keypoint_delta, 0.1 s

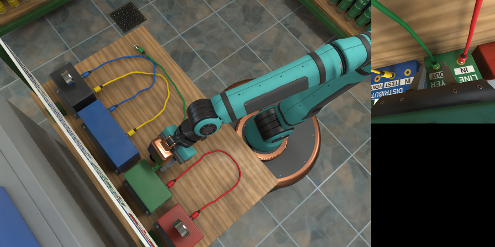R -8 933 190, -53 74 -41, 61 0 -79, 38. Camera 990, 7 94 32, 100 -8 0

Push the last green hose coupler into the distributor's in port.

R509487539494500518482500511
